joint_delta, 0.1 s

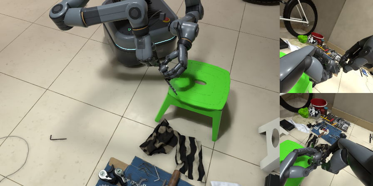R joints 42 63 -35 125 59 -89 106, 559 -154 392, -3 49 -87, 77 -55 -33, 3, tips 15 32 124, 24 58 125, 6 44 67, -13 41 59. L joints 24 13 -38 106 21 -46 75, 584 -119 345, 4 -86 -51, -100 -2 -3, 23, tips 17 -25 123, 25 -67 124, 6 -63 125, -14 -60 121. Torso joints 17. Camera 1132 -464 1052, -55 23 -81, 39 92 0

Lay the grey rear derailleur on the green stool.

R508500505498509484512503t500497500i500503500m500500500r500500500 L500500499501498499500485t505464486i498522492m500513494r499503499
